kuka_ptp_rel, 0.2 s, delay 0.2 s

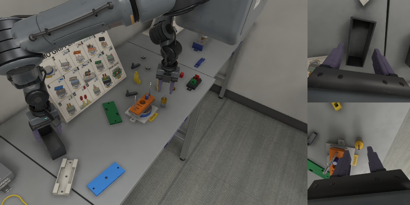R joints 62 16 -128 112 -56 -42 70, 181 -91 107, 0 -1 -100, -93 -38 0, 42. L joints 64 48 -115 78 -43 -9 101, 421 373 77, 1 1 -100, 33 95 1, 70. Torso joints 647. Base. Camera -190 706 858, 34 -64 -69, -84 -54 8

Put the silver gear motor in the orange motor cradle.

; hold
